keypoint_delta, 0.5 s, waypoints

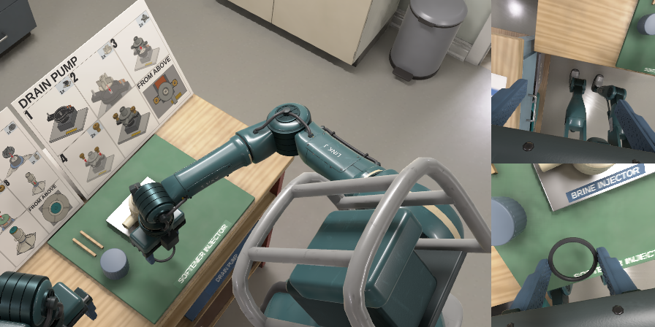R -125 1130 491, 0 100 0, 67 0 74, 58. L -239 886 222, 1 100 0, 59 0 81, 110. Base. Camera 1208, 4 84 53, 100 -5 0

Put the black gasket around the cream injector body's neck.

R460438588504501503497500497 L501500499498500502498500502 B500500500
